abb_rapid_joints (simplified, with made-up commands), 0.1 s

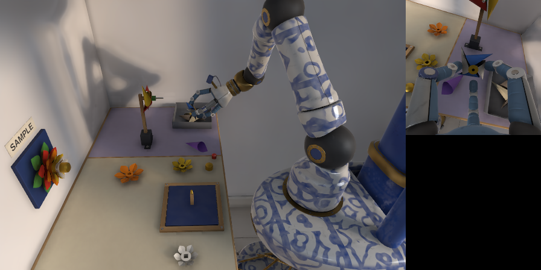R joints 59 34 -23 117 86 68 -35, 352 -395 134, 84 2 -55, -15 -95 -27, 44, tips 0 -32 146, 27 16 147, -23 14 146. Torso joints 480. Base. Camera 413 467 660, -8 -80 -59, -100 10 0
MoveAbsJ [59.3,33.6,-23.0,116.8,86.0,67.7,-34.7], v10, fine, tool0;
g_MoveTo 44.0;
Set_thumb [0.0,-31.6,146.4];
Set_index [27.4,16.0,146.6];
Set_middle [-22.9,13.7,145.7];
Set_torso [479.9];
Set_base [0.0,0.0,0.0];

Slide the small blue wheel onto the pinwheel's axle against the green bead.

MoveAbsJ [62.3,36.4,-19.3,118.2,93.6,73.3,-38.5], v150, fine, tool0;
g_MoveTo 29.1;
Set_thumb [0.0,-28.5,145.7];
Set_index [24.1,12.5,145.6];
Set_middle [-22.7,13.6,145.6];
Set_base [0.0,-0.2,0.0];
